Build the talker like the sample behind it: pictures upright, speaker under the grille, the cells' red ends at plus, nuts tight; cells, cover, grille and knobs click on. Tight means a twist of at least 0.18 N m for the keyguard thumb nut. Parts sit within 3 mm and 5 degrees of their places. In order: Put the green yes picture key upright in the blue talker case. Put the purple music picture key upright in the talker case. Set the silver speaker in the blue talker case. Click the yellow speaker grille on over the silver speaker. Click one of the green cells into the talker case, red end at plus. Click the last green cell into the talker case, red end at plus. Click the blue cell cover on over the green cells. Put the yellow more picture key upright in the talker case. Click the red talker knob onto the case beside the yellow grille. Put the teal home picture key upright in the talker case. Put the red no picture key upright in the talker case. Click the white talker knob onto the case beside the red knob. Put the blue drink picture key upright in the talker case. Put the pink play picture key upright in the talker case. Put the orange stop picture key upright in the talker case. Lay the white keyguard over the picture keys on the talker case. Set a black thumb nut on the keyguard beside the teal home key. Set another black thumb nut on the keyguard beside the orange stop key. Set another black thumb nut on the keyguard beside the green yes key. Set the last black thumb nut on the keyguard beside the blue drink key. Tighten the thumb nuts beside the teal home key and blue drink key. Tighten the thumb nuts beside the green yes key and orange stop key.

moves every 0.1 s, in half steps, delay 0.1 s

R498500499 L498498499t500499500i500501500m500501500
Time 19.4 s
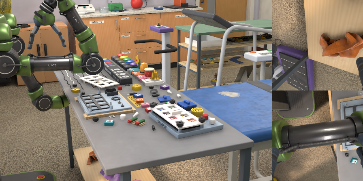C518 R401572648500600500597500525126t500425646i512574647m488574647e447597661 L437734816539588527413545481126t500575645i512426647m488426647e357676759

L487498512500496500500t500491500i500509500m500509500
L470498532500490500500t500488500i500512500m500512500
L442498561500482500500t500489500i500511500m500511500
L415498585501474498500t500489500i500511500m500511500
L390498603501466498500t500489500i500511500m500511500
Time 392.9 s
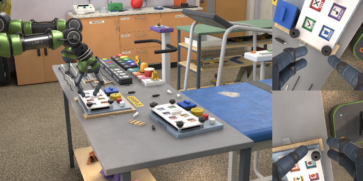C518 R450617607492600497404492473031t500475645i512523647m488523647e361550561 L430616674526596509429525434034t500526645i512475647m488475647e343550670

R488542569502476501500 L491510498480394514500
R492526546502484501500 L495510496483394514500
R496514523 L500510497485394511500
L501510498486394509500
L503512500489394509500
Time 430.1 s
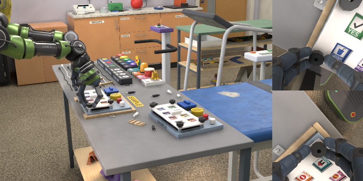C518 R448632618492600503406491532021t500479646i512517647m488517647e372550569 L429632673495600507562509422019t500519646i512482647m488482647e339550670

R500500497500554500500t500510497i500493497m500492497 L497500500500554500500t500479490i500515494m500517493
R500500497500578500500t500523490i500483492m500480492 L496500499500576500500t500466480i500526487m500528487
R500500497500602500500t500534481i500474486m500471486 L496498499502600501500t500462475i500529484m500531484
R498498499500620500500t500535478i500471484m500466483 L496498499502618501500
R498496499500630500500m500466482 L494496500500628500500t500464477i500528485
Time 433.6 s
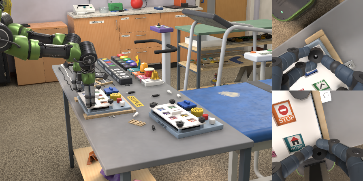C518 R449632619502600491516491402009t500485643i512506644m488518647e376550569 L430632674497600492534508594010t500514643i512480647m488493644e343550668

hold
hold
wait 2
R497496497500522500500 L497496497500522500500
R497496497500540500500 L497496497500540500500
R498496496501550498500 L497496497500550500500t500469481i500539477m500516491
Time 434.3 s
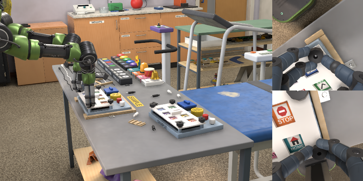C518 R449632619501600491510491401009t500485643i512506644m488518647e376550569 L431632674496600492539509592010t500514643i512480647m488493644e343550668

R497496497501546498500i500486493m500461476 L497496497501548498500
R497496497501532498500 L494496498501532498500m500514493
Lt500469481i500541475m500501500
Lt500468481i500541475m500498502
Ri500488494m500459475
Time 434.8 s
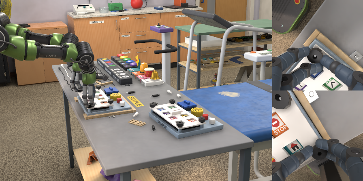C518 R449632619499600491487491401009t500485643i512505644m488518647e373550568 L431632674494600494560508579005t500513643i512480647m488503639e340550669

hold
R496496499500508500500 Lt500475487i500534483
R497496497500524500500 L493498499500494500500t500491497i500513496m500499501
R497496497500540500500 L492498501500488500500t500501500i500499500m500499500
R495496496501548498500 L490498502500488500500t500502500i500498500m500497500
R495496496501548498500i500490495m500458474 Lt500502499i500497499m500496500
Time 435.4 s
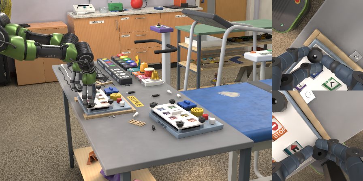C518 R449632619498600491480491402009t500485643i512505644m488519647e373550567 L431632674495600493559508580006t500514644i512479647m488503640e340550669

R493496499501534498500t500531482i500497499m500457473 L490494502t500503500i500497500m500494501
Rt500529484i500490493m500460476 Lt500508501i500495500m500478506
R492496501500506500500t500529483i500491493m500459475 L489494504t500509502i500497500m500471507
Lt500505502i500501500m500467508
Lt500502501i500503500m500467507
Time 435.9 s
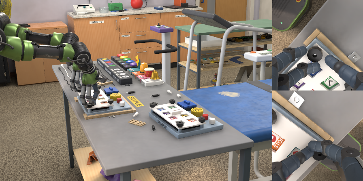C518 R449632618496600492456491410002t500487643i512494638m488519647e371550566 L431631674495600493556508583021t500522644i512473647m488494641e340550668

Lm500480504
Lm500501500
Rt500528484i500495496m500460475 L498498499m500510499
hold
L498498499
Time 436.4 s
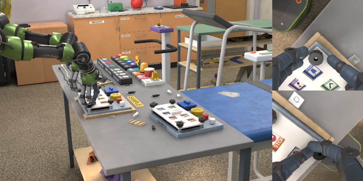C518 R449632618497600492456491411002t500487643i512493637m488519647e371550567 L429631675495600493556508583035t500524645i512476647m488469647e339550669

L498496499
hold
Lm500501500
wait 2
Rt500515493i500497498m500477490
Rt500499500i500499500m500499500 L497496500
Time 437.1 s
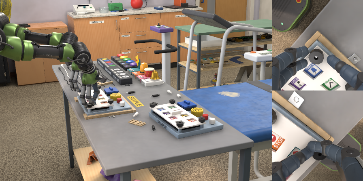C518 R449632618496600492456491411002t500486643i512493637m488519647e371550567 L430631675495600493556508583031t500524645i512476647m488476646e339550669

R492498501500492500500t500499500i500502500m500501500 L497482500500494500500
R490498502500486500500t500498500i500503500m500502500 L500468500501484498500
R490498502500486500500t500498500i500505501m500503500 L504470501503454500500
R489498501t500494500i500516504m500505499 L510482504506426500500
R490496499t500491501i500527508m500503499 L513494503507406498500
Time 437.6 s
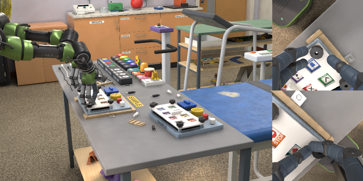C518 R449632619497600492462491408009t500482643i512495637m488522647e371550567 L430627675496600493541508591031t500524645i512476647m488476646e340550668

R490492499t500492502i500534510m500501500 L515496505508398497500
R489478498500494503500t500498502i500538510m500499500 L512496505507394495500
R487468497500482503500i500536508 L510494504502394494500
R496470499503452503500i500522505 L510496504500394494500
R510478504506422502500i500497500 L511496502498394493500
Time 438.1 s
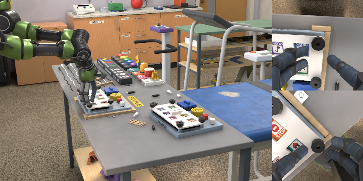C518 R448628619497600492469491405037t500475645i512535647m488524647e370550566 L433626676504600497465504594031t500524645i512476647m488476646e353548667

R516490506507400501500i500487499 L515498505497394492500
R518496507506392500500 L519500506494394492500
R515496507505390497500i500493499 L522500506492394491500
R512496505504390495500 L524498505492394488500
R510496504504390493500 L519496506492394491500
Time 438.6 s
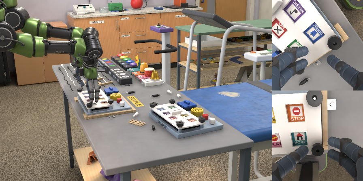C518 R451626620503600495543495410031t500476646i512525647m488524647e380549570 L438626676512599499408511538031t500524645i512476647m488476646e363545669

R509496502501390493500 L513496503492394493500
R510496504501388493500 L509496505491394498500
R512496505499388492500 L507496504490394499500
R515498505499390492500 L505498504490394502500
R516498506498390490500 L505498504490394502500
